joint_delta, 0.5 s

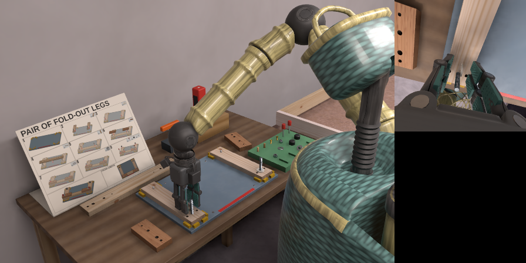R joints 127 8 60 116 118 55 77, 536 150 64, 1 1 -100, 21 -98 -1, 37. Torso joints 503. Camera -418 644 862, 77 -44 -46, -52 -85 -5

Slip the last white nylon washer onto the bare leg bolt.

R495516495483502513470500
